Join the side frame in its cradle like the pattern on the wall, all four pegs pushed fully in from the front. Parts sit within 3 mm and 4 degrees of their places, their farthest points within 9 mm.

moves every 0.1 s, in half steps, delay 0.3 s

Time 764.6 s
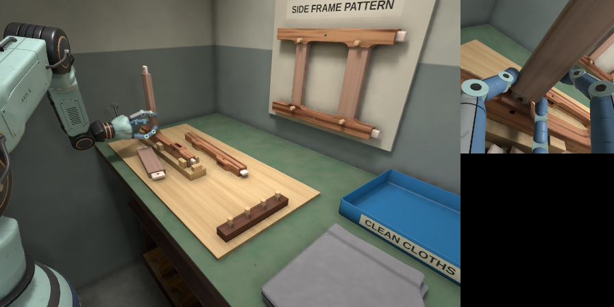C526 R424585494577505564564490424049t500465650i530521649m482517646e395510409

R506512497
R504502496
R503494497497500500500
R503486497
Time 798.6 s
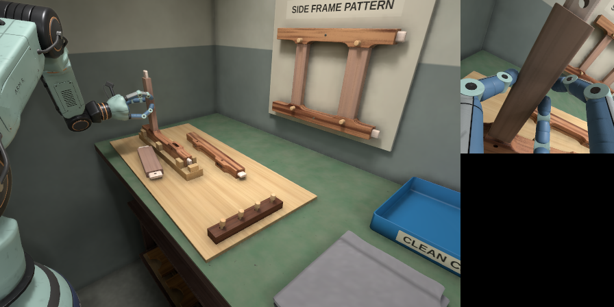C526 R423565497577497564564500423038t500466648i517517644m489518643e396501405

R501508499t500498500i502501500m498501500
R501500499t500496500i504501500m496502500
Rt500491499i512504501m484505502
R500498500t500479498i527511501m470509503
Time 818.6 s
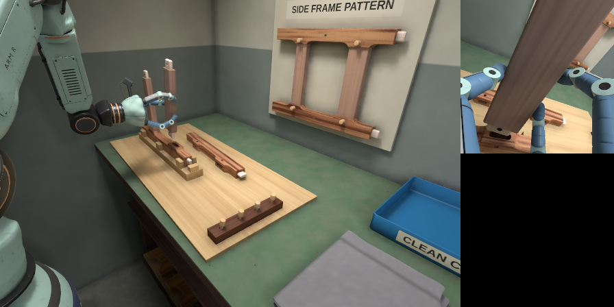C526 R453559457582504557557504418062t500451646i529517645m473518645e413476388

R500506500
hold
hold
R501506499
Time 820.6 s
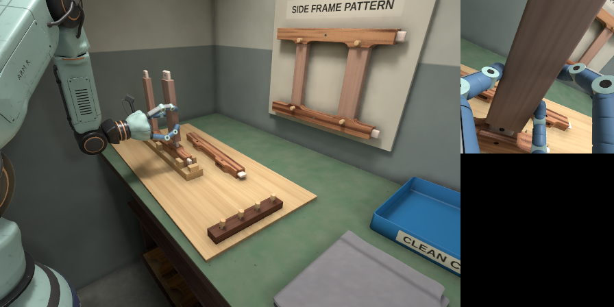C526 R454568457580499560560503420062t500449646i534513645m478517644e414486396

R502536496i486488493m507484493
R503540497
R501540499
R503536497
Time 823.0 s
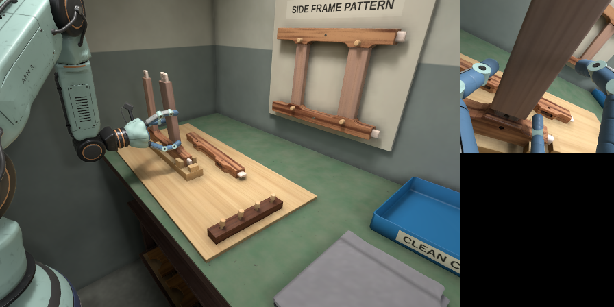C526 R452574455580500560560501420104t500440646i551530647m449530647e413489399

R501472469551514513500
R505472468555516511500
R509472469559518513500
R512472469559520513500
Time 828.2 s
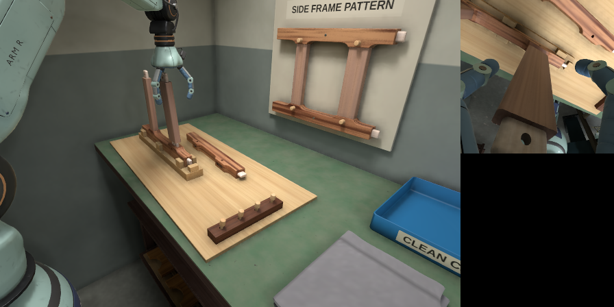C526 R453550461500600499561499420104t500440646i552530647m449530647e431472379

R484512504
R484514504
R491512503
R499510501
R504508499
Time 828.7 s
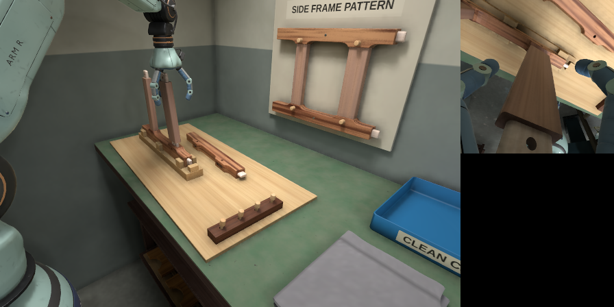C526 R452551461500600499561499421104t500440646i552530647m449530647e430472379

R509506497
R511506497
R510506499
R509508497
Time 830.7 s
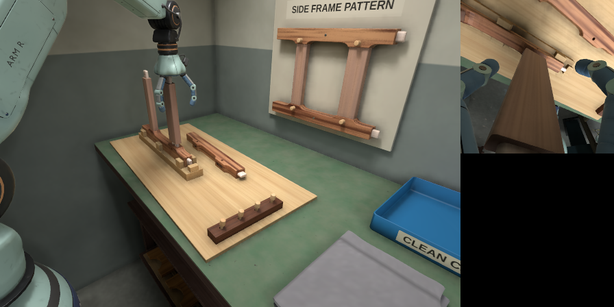C526 R455556460500600500561500420104t500440646i552530647m449530647e432473380

R499528501
hold
hold
R501532501
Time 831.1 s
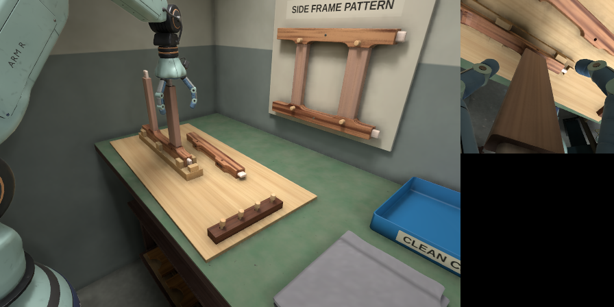C526 R455558460500600500561500420104t500440646i552530647m449530647e432473380

R501538501
R500540503
R499538501
R500540500
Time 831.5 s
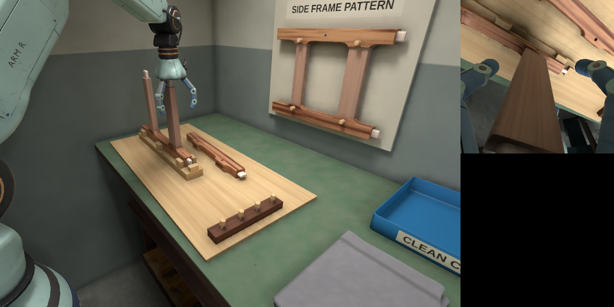C526 R455558460500600500561500420104t500440646i552530647m449530647e432473380

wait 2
R499526501t500505500i496497500m504497500
R499514501
R499506501m504497500
R499496501t500502500i496498500m504497500
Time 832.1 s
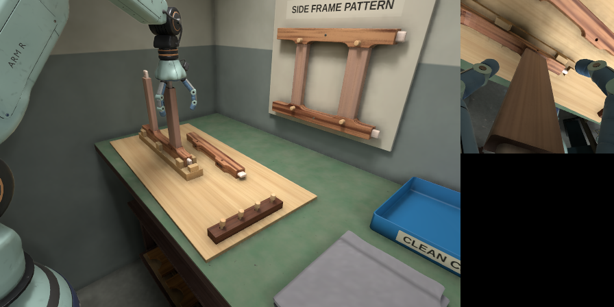C526 R455559460500600500561500420104t500440646i552530647m449530647e432473381

R500482500t500502500
R500468500t500498500i499500500m501499500
R499454499500498500500t500505500i491495499m509495499
R497452500500492500500t500503500i499499500m501500500
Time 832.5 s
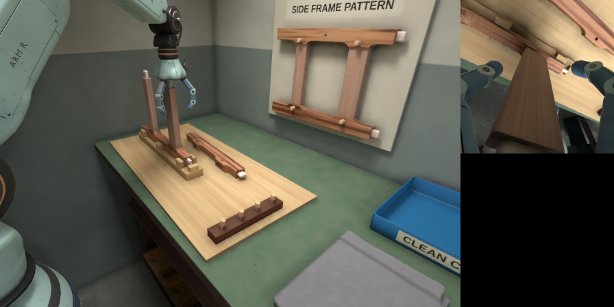C526 R455559460500600499561499420095t500445646i548528647m453528646e432473380

R492468500497476500500t500507500i492495500m508496500
R486484500496458501500t500500501i503502500m496502500
R486490497494446503500t500499500
R490492493494440503500
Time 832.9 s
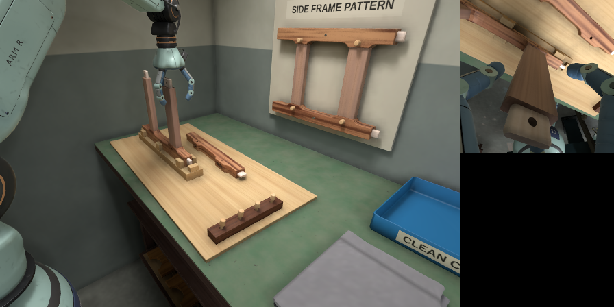C526 R455550461500600499563500422083t500448647i542524646m459524646e431471379

R497492491493438504500
R505492490493438504500
R513498490494438506500
R517500489494438506500
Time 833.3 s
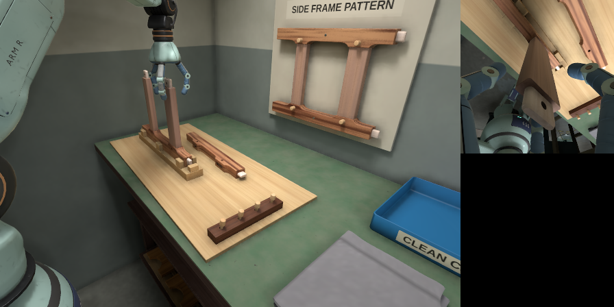C526 R452547460499600495587498451086t500448647i544526646m456525646e430472379

R521500491496438507500
R524500491496438507500
R527502491496438507500
R527502494496438507500
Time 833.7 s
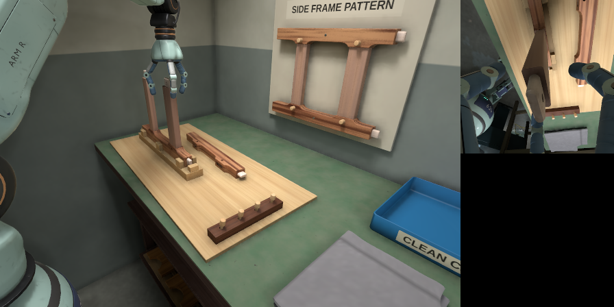C526 R454546457499600490600501497088t500448647i544526646m455526646e431473380

R530504499497438506500
R531504504497436506500
R529506508498436507500
R528510515500438506500
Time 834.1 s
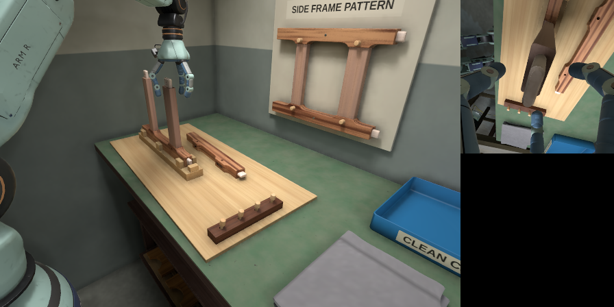C526 R459546455498599487593507537088t500448647i544526646m455526646e434475382

R526510522501438504500
R526512525503436506500
R523514525503436506500
R523516525503436506500
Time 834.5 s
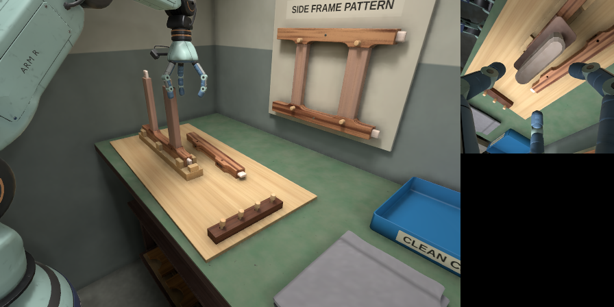C526 R466547456500599485564512576088t500448647i544526646m455526646e436479385

R525518523503436506500
R523520522503438503500
R522524520503438503500
R521526519503436503500
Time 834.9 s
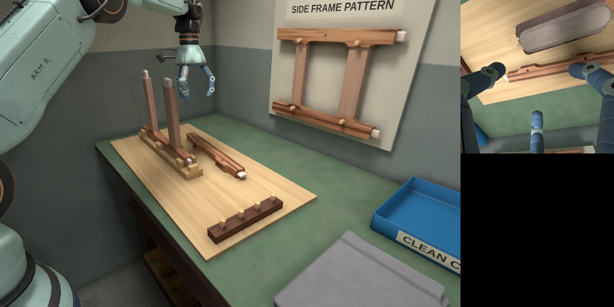C526 R472550462502599487515512598088t500448647i544526646m455526646e439485389

R521530519504436504500
R517532517503438506500
R514536515501438504500
R514540515503436503500
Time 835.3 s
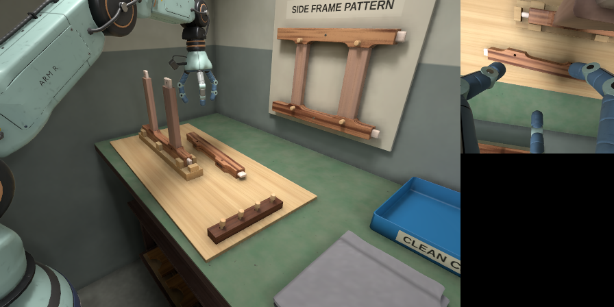C526 R477555467504599491468510594088t500448647i544526646m455526646e441490392

R512542513503436503500
R511542509501438504500
R510546507501438504500
R508546506503436503500
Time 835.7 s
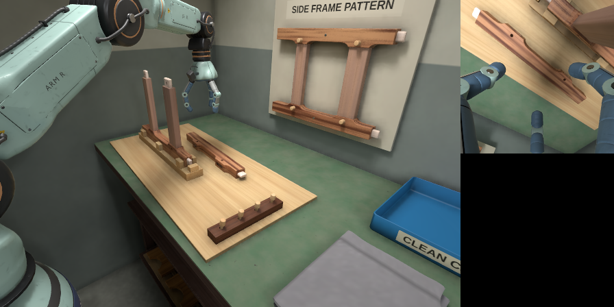C526 R481563470504600494427507568088t500448647i544526646m455526646e444495395

R507548504503436503500
R507548504501438504500
R507550504500438503500
R506550503501438501500
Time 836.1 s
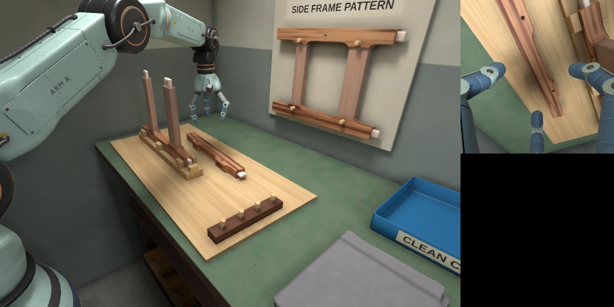C526 R483573472502600497404503527088t500448647i544526646m455526646e445498396

R501548501501442501500
R501546501501444501500
R501540501501454501500
R501536501501464501500
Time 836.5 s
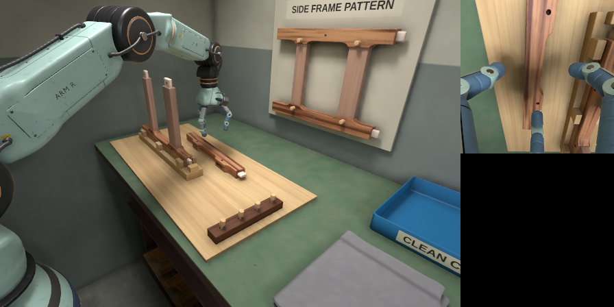C526 R484584473501600498402500480088t500448647i544526646m455526646e447502397

R500536500501480499500
R500536500
R499520501
R500506500
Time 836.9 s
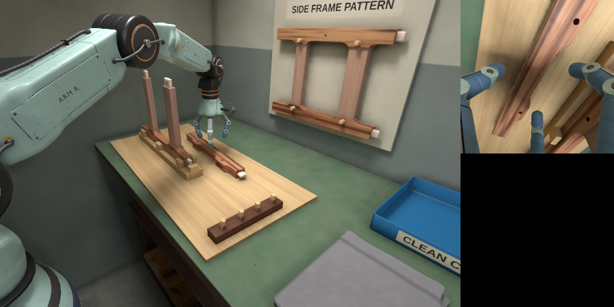C526 R484592473500600499414499449088t500448647i544526646m455526646e448506399

hold
hold
R500510500
R500522500
R500532500
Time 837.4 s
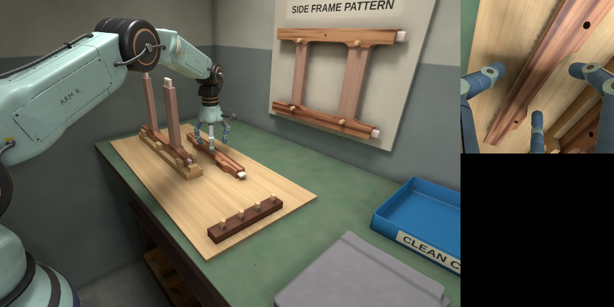C526 R484598473501600499417500445088t500448647i544526646m455526646e449507399

R500534500
R500528500
R499518501
R500510500
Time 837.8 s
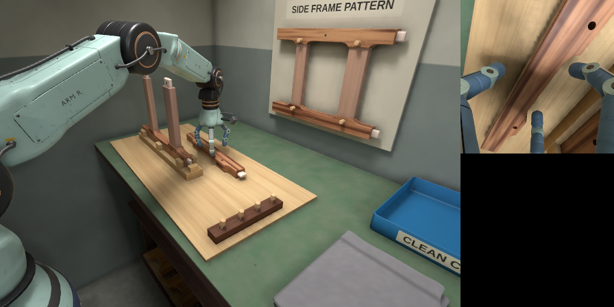C526 R484601473501600499417500445088t500448647i544526646m455526646e449509400

R500504500
hold
hold
Rt500517501i489493501m511494501
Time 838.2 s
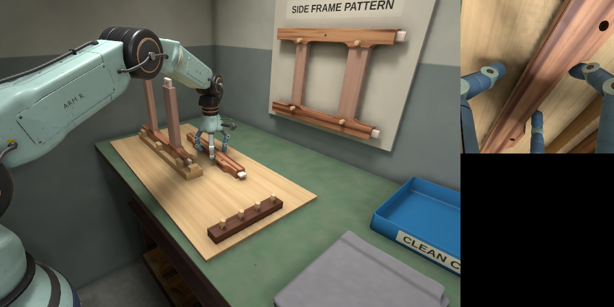C526 R484607473501600499417500445088t500448647i544526646m455526646e449511401

Rt500512503
Rt500512502i489494500m511494500
Rt500513501i490494500m510494500
Rt500515500i489494499
Rt500515499i493495500m507496500
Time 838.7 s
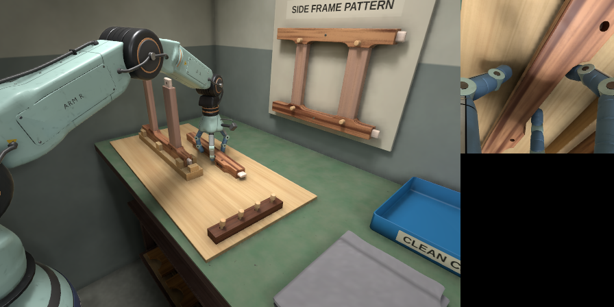C526 R484607473501600499417500445070t500459648i538522647m462522647e449511401

Rt500517497i492494499m509494499
Rt500517496i491492498m511492498
Ri490489496m512489496
Ri490487496m511487496
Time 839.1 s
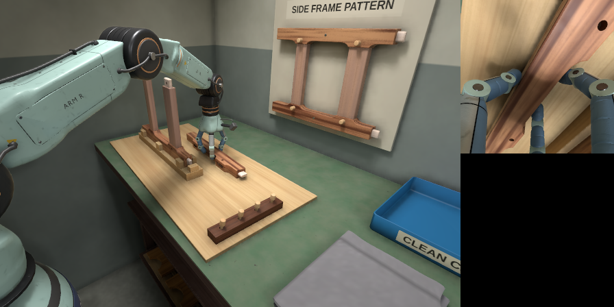C526 R484607473501600499417500445052t500469650i530518647m469519647e449511401

Ri491485496m510485496
Ri491483495m509484495
R500500500
R500486500
R501470501
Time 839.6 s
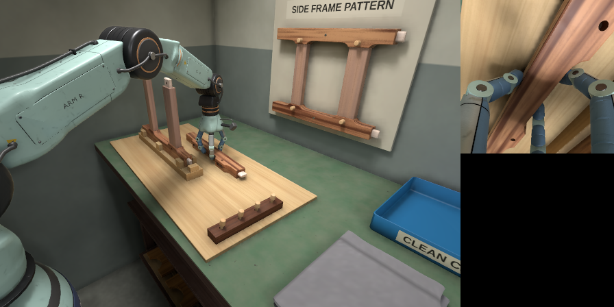C526 R484606473501600499417500445050t500471650i529518648m471519648e449511401

R500448506502502496500
R500428508502502490500
R498412510502504482500
R494398511504506475500
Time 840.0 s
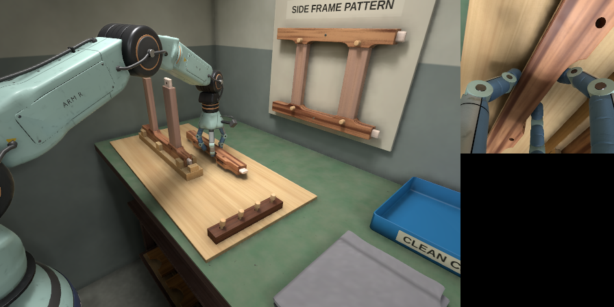C526 R484602473501600499417500445050t500469651i530516647m471517647e449510400

R490392510506508469500
R488386508507508466500
R484384504507506463500
R482386501510506461500
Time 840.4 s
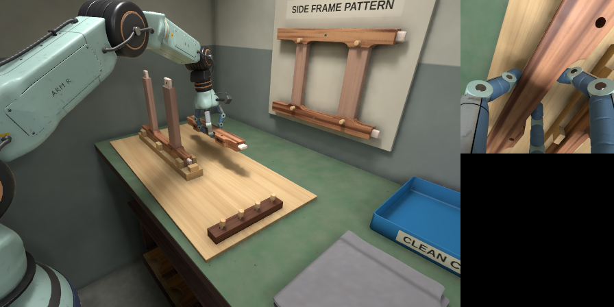C526 R484586476514599501416512447050t500469651i530516647m471517647e444500398

R475388496511506459500
R468392492512506458500
R455398485517504454500
R443404480518502450500
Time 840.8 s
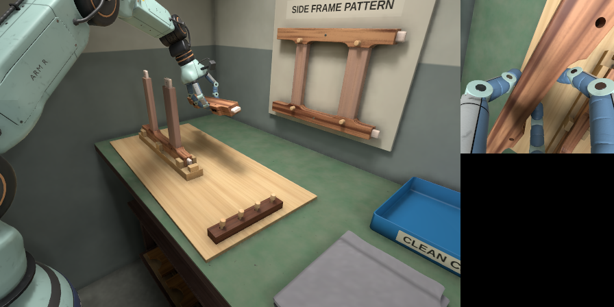C526 R481557477545589506422542454050t500469651i530516647m471517647e434485392

R433416476523500448500
R426428474525496448500
R421444475527490450500
R419462478530484453500
